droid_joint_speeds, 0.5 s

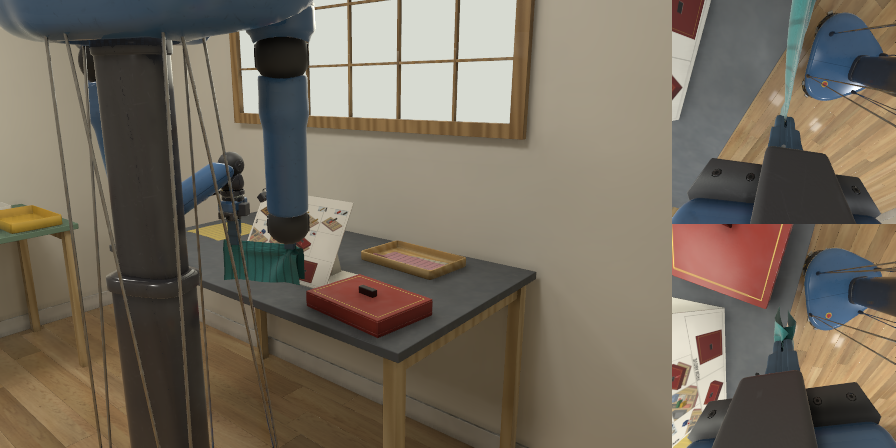R joints -22 0 112 0 -112 112, 401 -86 201, 0 0 -100, -100 1 0, 2. L joints -22 0 112 0 -112 -69, 401 88 202, 0 1 -100, -100 0 0, 2. Torso joints 840. Base. Camera -1046 -682 654, 92 29 -25, 30 -95 -2

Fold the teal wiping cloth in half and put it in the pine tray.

[0.00, 0.00, 0.00, 0.00, 0.00, 0.00, 0.99, 0.00, 0.00, 0.00, 0.00, 0.00, 0.00, 1.00, 0.000, -0.087, -0.219, 0.143]
